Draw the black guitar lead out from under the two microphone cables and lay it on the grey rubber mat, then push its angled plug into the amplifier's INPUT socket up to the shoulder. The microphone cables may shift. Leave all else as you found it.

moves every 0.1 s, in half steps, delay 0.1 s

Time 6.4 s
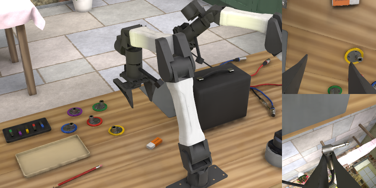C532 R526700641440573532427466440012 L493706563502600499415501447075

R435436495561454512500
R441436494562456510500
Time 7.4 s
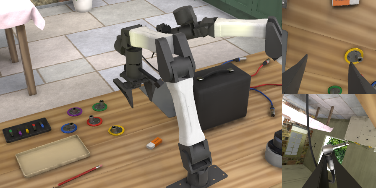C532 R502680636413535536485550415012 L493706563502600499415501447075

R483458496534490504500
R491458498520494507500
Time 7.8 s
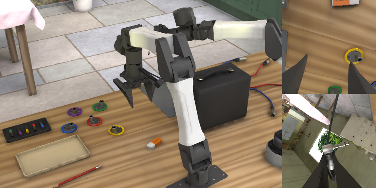C532 R500679636411530536491564424012 L493706563502600499415501447075

R497460497
R495450497507500511500
R490436492508498517500
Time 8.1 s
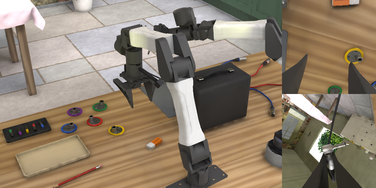C532 R500681636412531535492564423012 L493706563502600499415501447075

R481418480510496524500
R474408467512494532500
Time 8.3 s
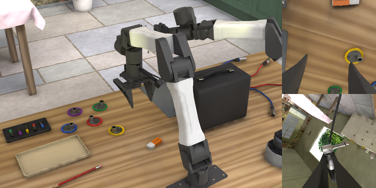C532 R499680636411530535491564424012 L493706563502600499415501447075

R473402457512492534500
R481414463511494528500
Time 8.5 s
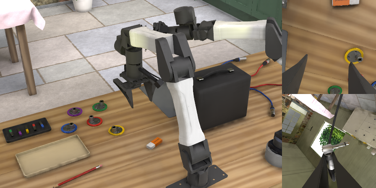C532 R497675633409522534488565425012 L493706563502600499415501447075

R493430479507496521500
hold
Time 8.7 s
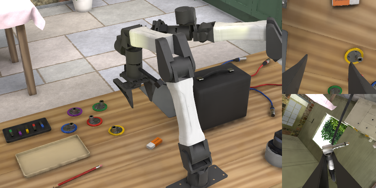C532 R494671630407515533485566426012 L493706563502600499415501447075

R502452489
hold
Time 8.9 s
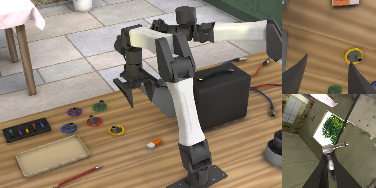C532 R494670630406513533484566426012 L493706563502600499415501447075

hold
hold
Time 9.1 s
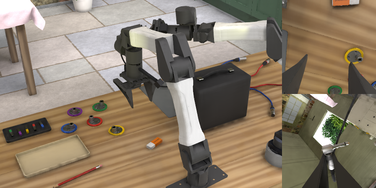C532 R494670629406513532484566426012 L493706563502600499415501447075

R505456495504500509500
R511476502504498499500
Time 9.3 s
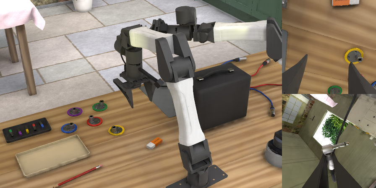C532 R494670629406513532484566426012 L493706563502600499415501447075

R521502509503494487500
R536532512497488472500
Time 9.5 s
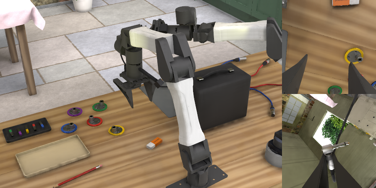C532 R494670630407514533484566426012 L493706563502600499415501447075

R553554524495486460500
R573566532489484455500
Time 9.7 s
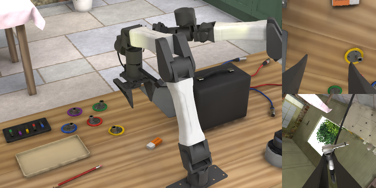C532 R497677630408525529495566425012 L493706563502600499415501447075

R583560529488484458500
R587550520482482461500
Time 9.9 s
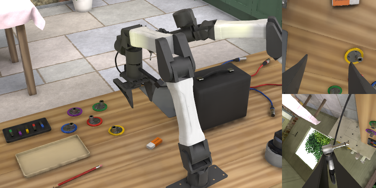C532 R501686632411539524507564423012 L493706563502600499415501447075

R592546507478480460500
R598536495471480464500
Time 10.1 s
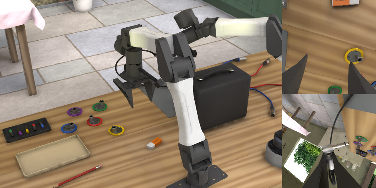C532 R511697636420558515525555420012 L493706563502600499415501447075

R597524485468480471500
R603512475463482474500
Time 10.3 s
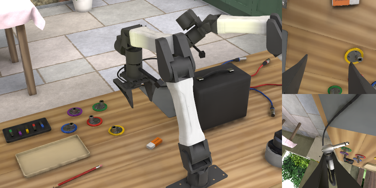C532 R519703635428569506535544417012 L493706563502600499415501447075

R611498465455482476500
R613476456449484483500
